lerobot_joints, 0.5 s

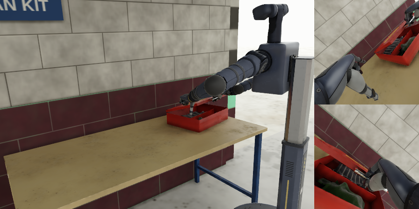R joints 41 52 -83 120 -25 -71 96, 518 -189 211, 56 -3 -83, 83 -4 56, 0, tips 14 40 124, 20 46 124, 5 41 121, -12 43 119, -27 49 109. L joints 26 79 -56 125 11 -17 58, 468 238 256, 38 -23 -90, -76 47 -44, 72, tips 15 12 123, 15 -105 124, 7 -44 74, -10 -40 67, -21 -39 60. Torso joints 871. Base. Camera -425 1528 697, 64 -72 -25, -75 -66 -4
{"right_j1.pos": 41.4, "right_j2.pos": 52.3, "right_j3.pos": -83.1, "right_j4.pos": 120.4, "right_j5.pos": -25.2, "right_j6.pos": -70.7, "right_j7.pos": 96.5, "right_grip.pos": 0, "right_thumb_x.pos": 14.0, "right_thumb_y.pos": 39.6, "right_thumb_z.pos": 123.9, "right_index_x.pos": 20.1, "right_index_y.pos": 45.7, "right_index_z.pos": 123.9, "right_middle_x.pos": 4.5, "right_middle_y.pos": 41.3, "right_middle_z.pos": 120.9, "right_ring_x.pos": -11.9, "right_ring_y.pos": 43.5, "right_ring_z.pos": 119.4, "right_little_x.pos": -26.8, "right_little_y.pos": 49.5, "right_little_z.pos": 108.8, "left_j1.pos": 26.2, "left_j2.pos": 78.9, "left_j3.pos": -56.3, "left_j4.pos": 125.1, "left_j5.pos": 11.1, "left_j6.pos": -17.0, "left_j7.pos": 58.4, "left_grip.pos": 75, "left_thumb_x.pos": 14.7, "left_thumb_y.pos": 12.3, "left_thumb_z.pos": 122.9, "left_index_x.pos": 14.7, "left_index_y.pos": -105.3, "left_index_z.pos": 123.8, "left_middle_x.pos": 6.6, "left_middle_y.pos": -43.9, "left_middle_z.pos": 74.4, "left_ring_x.pos": -9.8, "left_ring_y.pos": -40.3, "left_ring_z.pos": 66.5, "left_little_x.pos": -20.9, "left_little_y.pos": -39.0, "left_little_z.pos": 59.8, "t1.pos": 871.5, "forward.pos": 0.0, "left.pos": 0.0, "turn_left.pos": 0.0}

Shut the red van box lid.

{"right_j1.pos": 44.1, "right_j2.pos": 50.9, "right_j3.pos": -83.5, "right_j4.pos": 115.8, "right_j5.pos": -22.7, "right_j6.pos": -67.7, "right_j7.pos": 96.7, "right_grip.pos": 0, "right_thumb_x.pos": 19.1, "right_thumb_y.pos": 69.8, "right_thumb_z.pos": 109.5, "right_index_x.pos": 19.3, "right_index_y.pos": 32.3, "right_index_z.pos": 117.1, "right_middle_x.pos": 4.5, "right_middle_y.pos": 42.8, "right_middle_z.pos": 120.9, "right_ring_x.pos": -12.0, "right_ring_y.pos": 43.9, "right_ring_z.pos": 119.8, "right_little_x.pos": -27.8, "right_little_y.pos": 49.7, "right_little_z.pos": 108.3, "left_j1.pos": 26.1, "left_j2.pos": 78.8, "left_j3.pos": -56.2, "left_j4.pos": 125.0, "left_j5.pos": 11.0, "left_j6.pos": -17.0, "left_j7.pos": 58.4, "left_grip.pos": 75, "left_thumb_x.pos": 14.8, "left_thumb_y.pos": 11.7, "left_thumb_z.pos": 123.1, "left_index_x.pos": 14.7, "left_index_y.pos": -104.9, "left_index_z.pos": 123.8, "left_middle_x.pos": 6.6, "left_middle_y.pos": -43.8, "left_middle_z.pos": 74.4, "left_ring_x.pos": -9.8, "left_ring_y.pos": -40.3, "left_ring_z.pos": 66.7, "left_little_x.pos": -20.6, "left_little_y.pos": -39.0, "left_little_z.pos": 59.9, "t1.pos": 871.8, "forward.pos": -0.1, "left.pos": 0.0, "turn_left.pos": 0.0}
